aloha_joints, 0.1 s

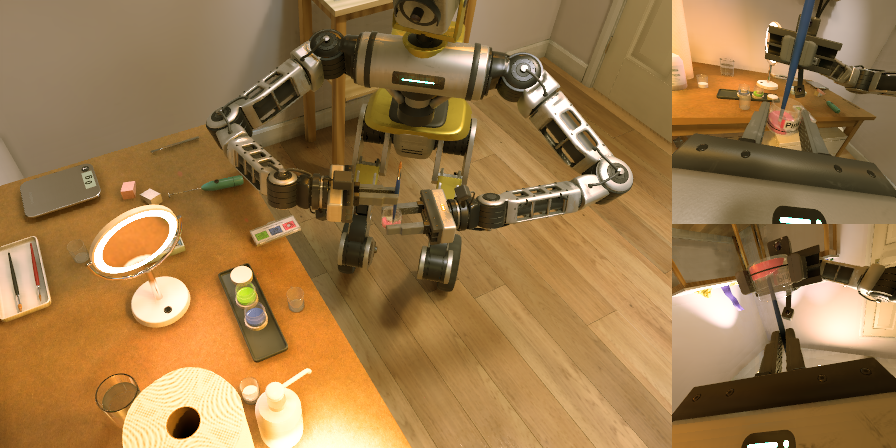R joints 69 40 -66 91 -25 55 -76, 451 -5 939, -17 98 -3, -98 -17 0, 7. L joints 54 49 -68 116 137 -10 109, 447 -4 866, 34 -94 0, -94 -34 0, 40. Torso joints 221. Base. Camera 1212 58 1706, -65 -15 -75, -22 98 0
[0.939, 0.859, -1.195, 2.017, 2.394, -0.169, 1.907, 0.36, 1.210, 0.705, -1.144, 1.594, -0.442, 0.959, -1.322, 0.07, 0.221, 0.000, 0.000, 0.000]

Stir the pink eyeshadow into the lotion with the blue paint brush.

[0.939, 0.859, -1.195, 2.017, 2.394, -0.169, 1.907, 0.27, 1.203, 0.721, -1.143, 1.631, -0.444, 0.938, -1.315, 0.00, 0.221, 0.000, 0.000, 0.000]
